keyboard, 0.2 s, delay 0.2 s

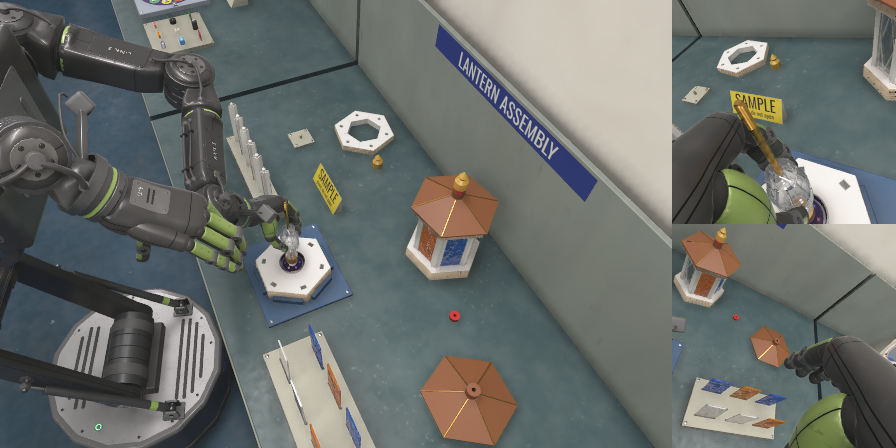R -184 530 362, 0 100 0, 100 0 10, 96, tips 15 -12 123, 21 106 124, 4 106 125, -13 107 122, -28 104 102. L -98 837 602, 33 93 -14, -38 0 -92, 29, tips 15 -25 124, 24 -69 125, 6 -69 125, -10 -41 63, -21 -39 57. Base. Camera 1731, 0 80 61, 100 0 0

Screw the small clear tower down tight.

L> e23 x15 thumb 0 3 0 index -1 -1 0 middle 0 -1 1 ring 0 0 -2 little 0 0 -1
